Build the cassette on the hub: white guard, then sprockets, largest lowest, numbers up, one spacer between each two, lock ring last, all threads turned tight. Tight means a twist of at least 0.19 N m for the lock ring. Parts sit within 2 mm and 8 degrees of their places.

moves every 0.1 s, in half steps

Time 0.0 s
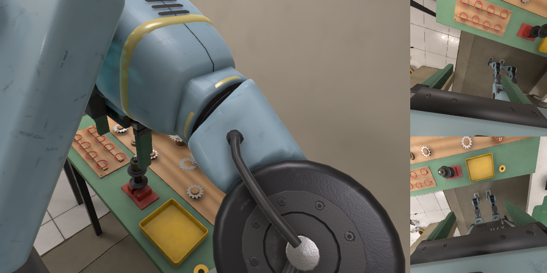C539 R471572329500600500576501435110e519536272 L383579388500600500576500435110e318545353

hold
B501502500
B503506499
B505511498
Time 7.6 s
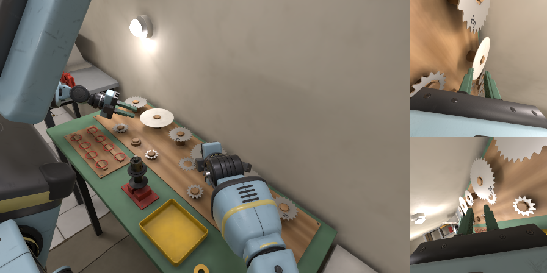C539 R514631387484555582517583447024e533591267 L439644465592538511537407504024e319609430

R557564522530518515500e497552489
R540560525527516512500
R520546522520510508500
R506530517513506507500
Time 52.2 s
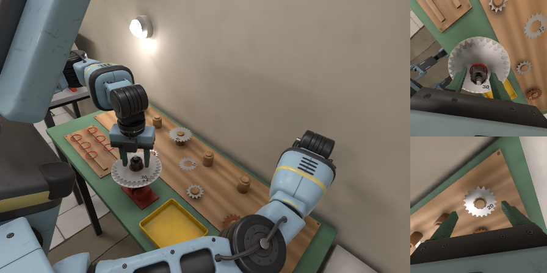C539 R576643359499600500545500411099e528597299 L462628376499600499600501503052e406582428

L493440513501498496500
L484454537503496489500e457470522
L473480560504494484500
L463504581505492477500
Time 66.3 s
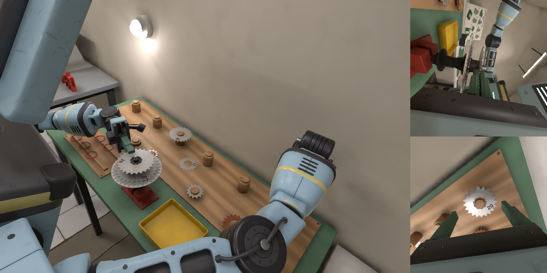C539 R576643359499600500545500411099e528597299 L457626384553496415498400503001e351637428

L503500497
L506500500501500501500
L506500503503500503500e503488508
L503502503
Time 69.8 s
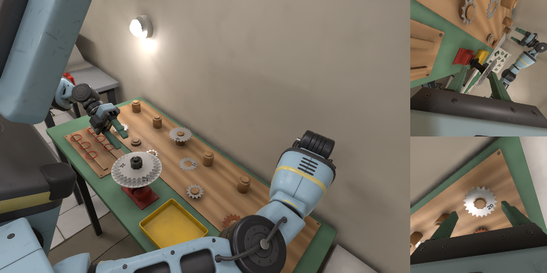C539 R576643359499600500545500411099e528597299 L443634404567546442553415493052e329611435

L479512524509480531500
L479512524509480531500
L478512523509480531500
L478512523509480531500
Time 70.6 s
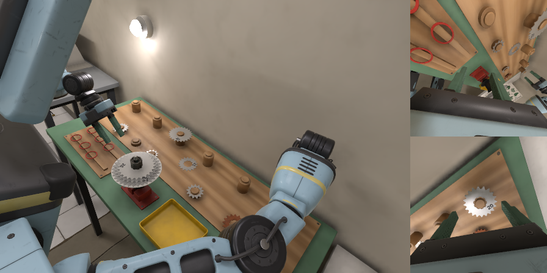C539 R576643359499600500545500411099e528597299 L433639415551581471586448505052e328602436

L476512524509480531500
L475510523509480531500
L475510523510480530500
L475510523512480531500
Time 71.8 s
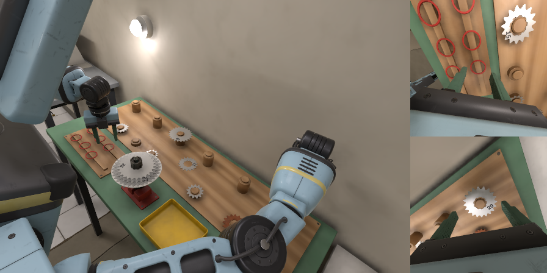C539 R576643359499600500545500411099e529597299 L420652426500600500593500537052e345601441

L499504499500500503500
hold
L501500499500500500500
L500502500
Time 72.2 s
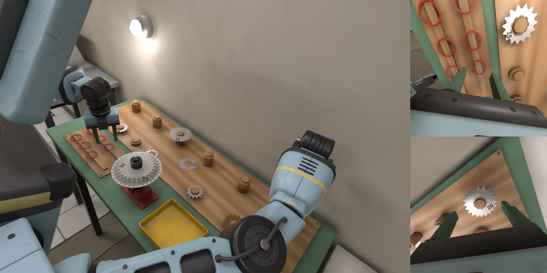C539 R576643359499600500545500411099e529597299 L420652426500600500593500537052e345601441

L500512500
L500522500
L501528499
L501530499
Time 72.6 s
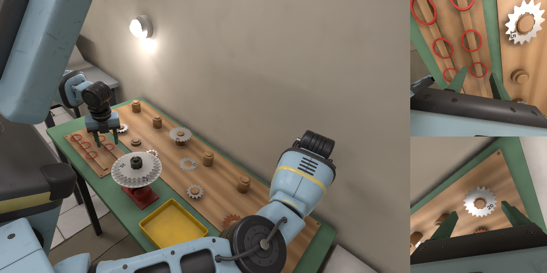C539 R576643359499600500545500411099e529597299 L420657426499600500593501537052e345603441

L500526500
L499516501
hold
L500502500
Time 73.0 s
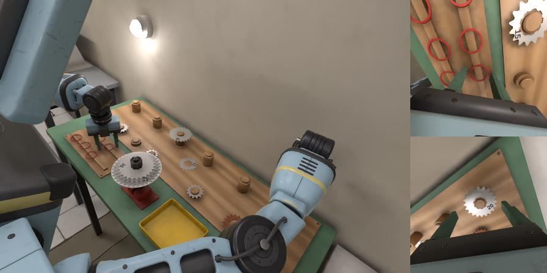C539 R576643359499600500545500411099e529597299 L420660426499600500593501537052e345605441

L500500500499500499495
hold
hold
hold
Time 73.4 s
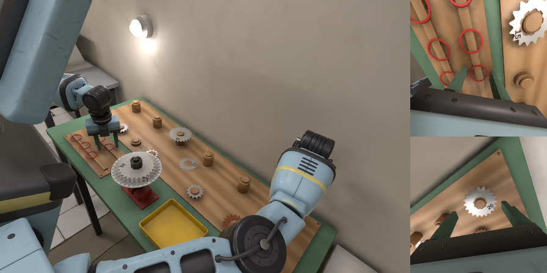C539 R576643359499600500545500411099e529597299 L420660426500600499593500537052e345605441

hold
hold
L501500499500500500481
hold
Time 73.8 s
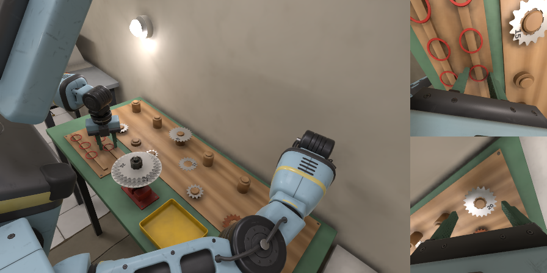C539 R576643359499600500545500411099e529597299 L420660426500600499593500537041e345605441

L500500500
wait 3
L500498500
L500492500
L503480497
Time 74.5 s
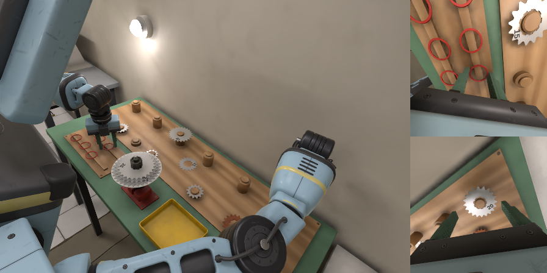C539 R576643359499600500545500411099e529597299 L420659426500600499593500537041e345605441

L510462487500502500500
L522448474501506501500e530478509
L537438458501510501500
L547436445500512500500
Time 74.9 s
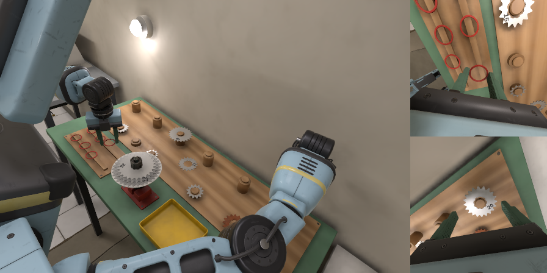C539 R576643359500600500545500411099e528597299 L426647419500600500595500532041e352601442

L553432440500514500500
L554432438500514500500
L555432437500514500500e589462497
L553434437499514501500e586442491
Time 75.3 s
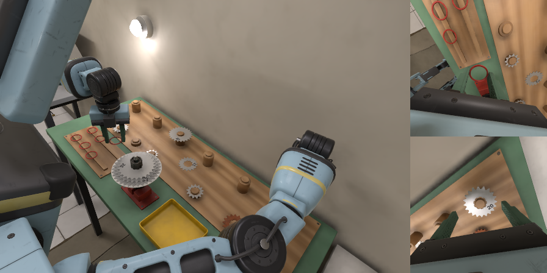C539 R576643359499600500545500411099e528597299 L438632405500600500598500521041e370595442

L553434437500514500500e585438484
L555436437500514500500e577436480
L557444435499514499500e579434470
L560458432499512499500e577452466
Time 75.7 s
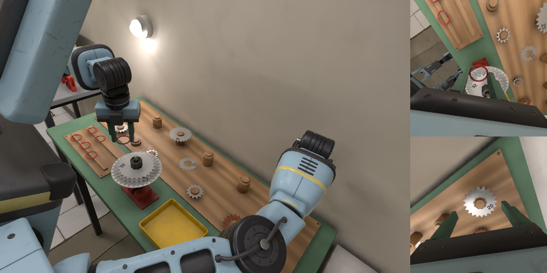C539 R576643359499600500545500411099e528597299 L450619390500600500599500511041e388580437

L560476430500512500500
L558496431500512500500
L544514448500510500500
L528522468
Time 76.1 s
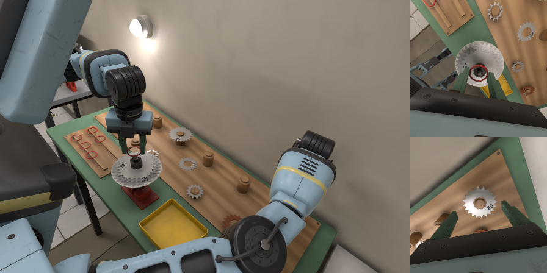C539 R576643359499600500545500411099e528597299 L460618378499600500600501504041e404577429

L512522484499502499500
L504516496
L499510501
L499504501
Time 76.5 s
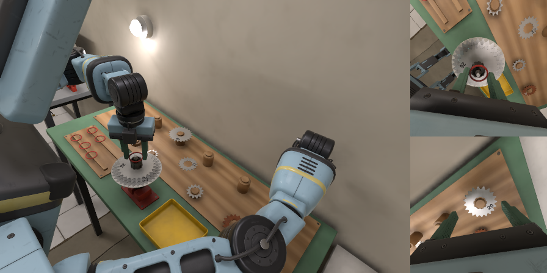C539 R576643359499600500545500411099e528597299 L462622376500600500600500503041e406579428

hold
hold
L500502497508500500500
L499506496513500501500
L499508496510500501500
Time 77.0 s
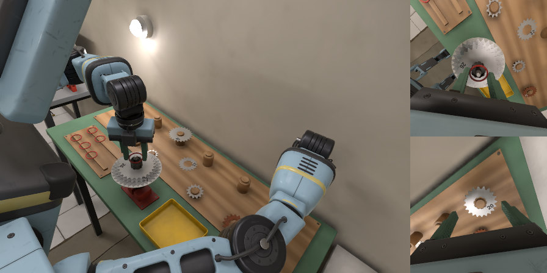C539 R576643359499600500545500411099e528597299 L462622376499600505600500503041e408578427

L500510497
L501508501
L499506504
L499502504497500500500
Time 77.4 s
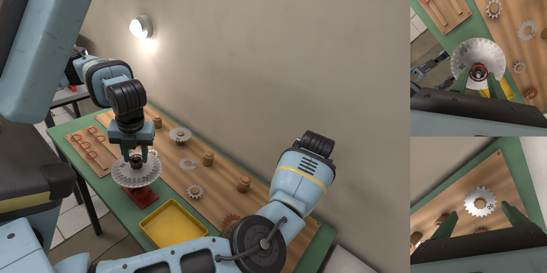C539 R576643359499600500545500411099e528597299 L462624376499600506600501503041e408579426

L500502503496500499500
L500502503494500500500
L500502503492500500500
L500504500
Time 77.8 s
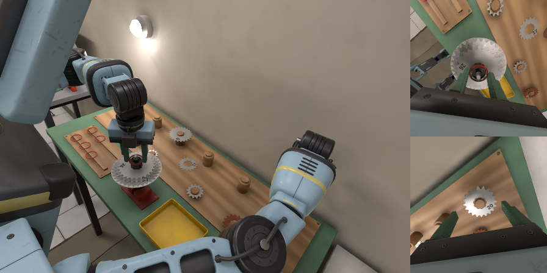C539 R576643359499600500545501411099e528597299 L462624376499600501600501503041e406581428

L500504500496500499500
hold
hold
hold
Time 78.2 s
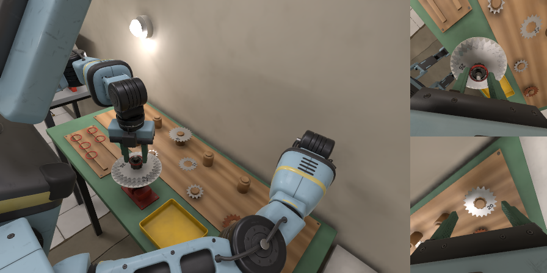C539 R576643359499600500545500411099e528597299 L462625376500600499600500503041e406582428

L500504500
L500510500
L500518500
L500520500
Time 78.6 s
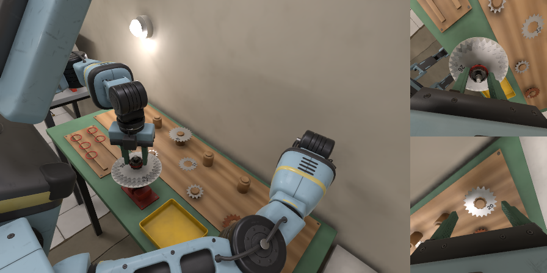C539 R576643359499600500545500411099e528597299 L462628376500600499600500503041e406583428

L500516500
L500512500
hold
L500502500500500500511
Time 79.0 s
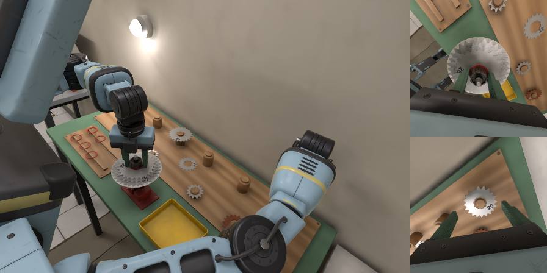C539 R576643359499600500545500411099e528597299 L462630376500600499600500503042e406584429

hold
hold
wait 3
L500498500
L500488500
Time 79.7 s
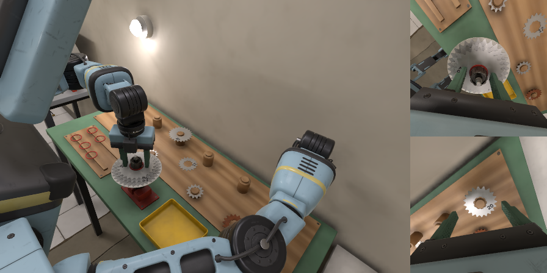C539 R576643359499600500545500411099e528597299 L462629376500600499600500503052e406584429

L500474500
L503454506
L507442518500502500500e499464496
L518452542500508500500e489470503
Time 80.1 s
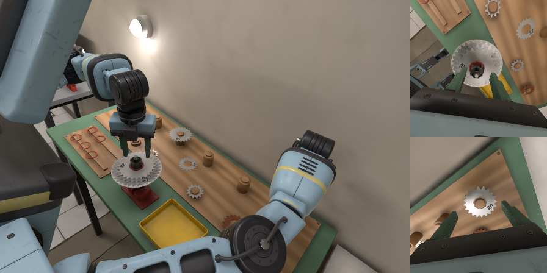C539 R576643359500600500545501411099e528597299 L463619379500600499600500501052e405579428

L527472567500514500500
L536490587501516501500
L541500598503518500540
L541514598501518499540
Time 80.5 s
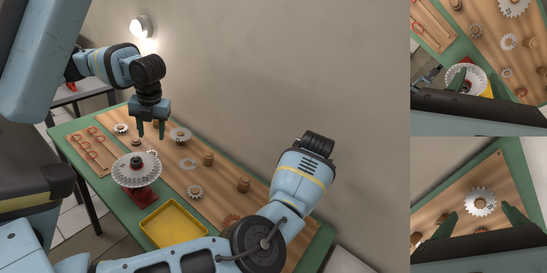C539 R576643359499600500545500411099e528597299 L471617398499600499599501489060e403578430

L540524597501518499540
L539532598501516499540
L540536597501516499528e510512496
L540538597503516500500e518510490
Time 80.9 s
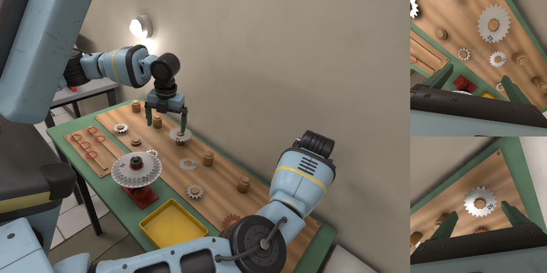C539 R576643359500600500545500411099e528597299 L479624419500600499597500477110e404582430

L541536595503516500500e528512483
L540540594503516500500e534514477
L537542588503516497500
L530550570501514499500
